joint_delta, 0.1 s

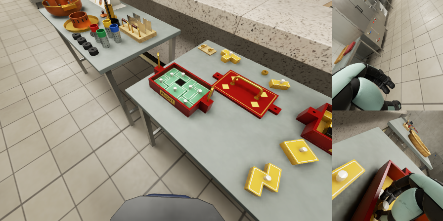R joints 92 85 -112 56 -120 108 -82, 433 -672 46, 0 0 -100, -82 -58 0, 18, tips 13 24 104, 20 55 105, 5 55 105. L joints 94 113 -86 105 100 -101 128, 443 590 166, 0 0 -100, -15 -99 0, 22, tips 12 -22 104, 20 -57 105, 5 -57 105. Torso joints 154. Base. Camera 202 3 472, 56 3 -83, 4 -100 -1

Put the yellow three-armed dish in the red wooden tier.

R519508494508489516491501t500500500i500500500m500500500 L500500500500500500500501t500500500i500500500m500500500 B500500500
